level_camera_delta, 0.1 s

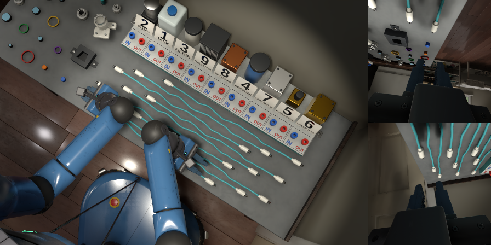R 43 1364 89, 58 73 -37, 54 0 84, 23. L -310 1365 320, -57 73 37, -54 0 -84, 23. Base. Camera 1497, 0 99 17, 100 0 0

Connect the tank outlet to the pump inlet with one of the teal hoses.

R500532489500501500500 L501532491500501500500
